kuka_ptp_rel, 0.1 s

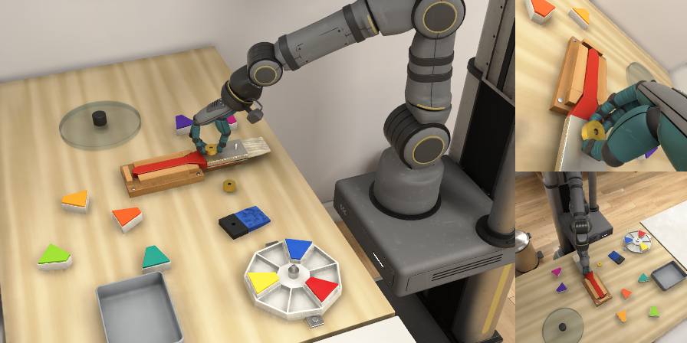R joints 6 -6 -17 124 -9 26 10, 431 -151 46, -1 1 -100, 90 -44 -1, 17, tips 12 25 104, 19 55 105, 3 54 105. Torso joints 348. Base. Camera 716 878 843, -27 -73 -63, -94 35 0

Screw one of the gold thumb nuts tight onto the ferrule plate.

PTP_REL {A1 0.28, A2 0.93, A3 2.06, A4 -0.91, A5 -4.67, A6 3.44, A7 10.17}
GRIP(2.1)
